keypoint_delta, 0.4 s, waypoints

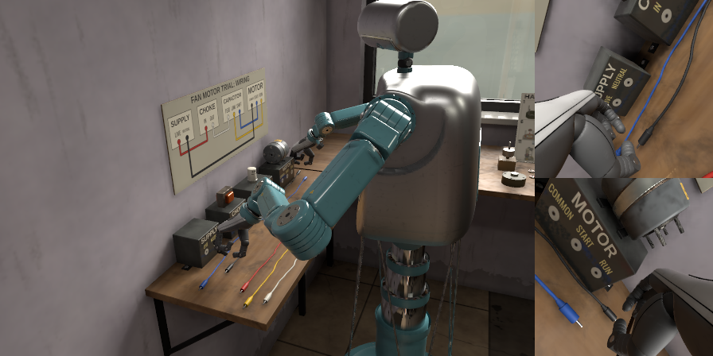R 114 654 1693, 9 97 21, -93 0 37, 7, tips 18 31 107, 18 63 108, 6 44 74. L -139 656 1012, -14 94 -31, 91 0 -42, 7, tips 18 -31 106, 18 -63 108, 6 -43 74. Base. Camera 699, -2 38 92, 100 5 0

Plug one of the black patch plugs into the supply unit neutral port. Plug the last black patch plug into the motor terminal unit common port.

R484518509498499501498499501t500500500i499500500m500500500 L498516504495501503503501499t500500500i499500499m500500500 B500500500
